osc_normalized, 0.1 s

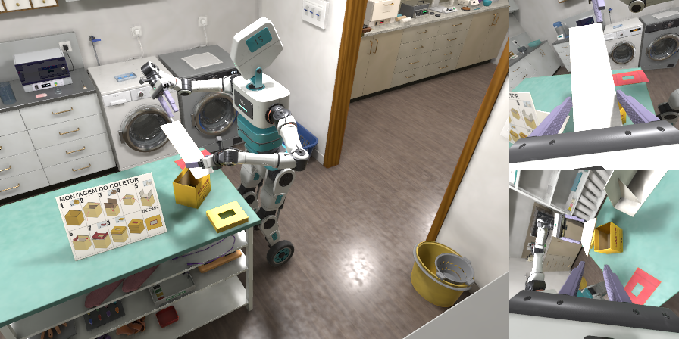R 506 -90 373, -15 74 -66, 34 -58 -74, 46. L 509 209 253, 28 -82 -51, -96 -25 -13, 108. Base. Camera 1027 1618 1348, -40 -68 -61, -86 50 1

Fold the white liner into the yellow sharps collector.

[-0.001, 0.036, 0.013, 0.019, 0.101, 0.004, 0.29, -0.011, -0.039, -0.035, -0.026, -0.034, -0.079, -0.59, 0.000, 0.000, 0.000]
